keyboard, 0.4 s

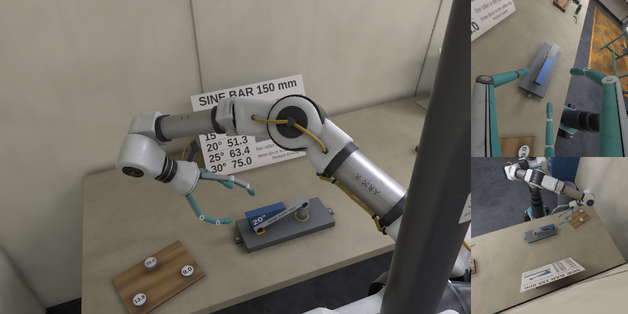R -38 669 665, 71 68 19, 30 -4 -95, 100, tips 0 -56 199, 49 28 199, -49 28 200. Camera 853, -4 62 78, 100 6 0

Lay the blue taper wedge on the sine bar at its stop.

esc
